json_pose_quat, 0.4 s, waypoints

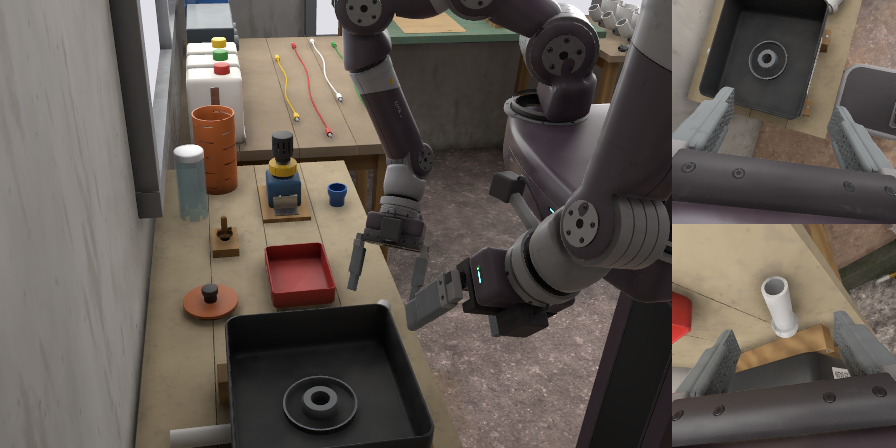R 323 -123 39, 29 55 -78, -88 47 1, 94. L 338 240 268, 31 -52 -79, -95 -12 -29, 94. Base. Camera 572 791 729, -15 -84 -51, -99 16 2
{"right": {"position": [0.323, -0.123, 0.039], "rotation": [0.281, -0.483, 0.811, 0.175], "gripper": 0.094}, "left": {"position": [0.338, 0.240, 0.268], "rotation": [0.086, 0.682, -0.658, 0.309], "gripper": 0.094}, "base": [0.000, 0.000, 0.000]}

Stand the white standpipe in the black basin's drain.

{"right": {"position": [0.325, -0.121, 0.007], "rotation": [0.281, -0.484, 0.810, 0.174], "gripper": 0.052}, "left": {"rotation": [0.086, 0.681, -0.658, 0.310]}}
